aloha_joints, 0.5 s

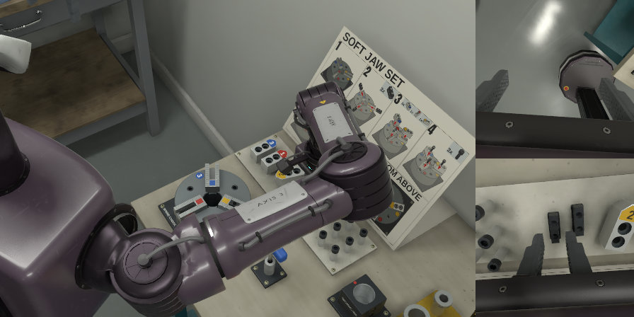R joints 104 38 -126 82 -64 14 -19, 549 -268 925, 0 0 -100, 45 89 0, 26. L joints -25 145 26 90 -78 48 120, 495 346 1214, 0 0 -100, 0 -100 0, 110. Torso joints 777. Base. Camera -191 -500 1973, 55 31 -78, 51 -86 1
[-0.429, 2.536, 0.459, 1.562, -1.358, 0.846, 2.101, 1.00, 1.810, 0.662, -2.200, 1.431, -1.117, 0.247, -0.335, 0.23, 0.777, 0.000, 0.000, 0.000]

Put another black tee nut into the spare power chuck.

[-0.430, 2.536, 0.459, 1.562, -1.358, 0.846, 2.101, 1.00, 1.766, 0.652, -2.201, 1.409, -1.088, 0.230, -0.329, 0.23, 0.777, 0.000, 0.000, 0.000]
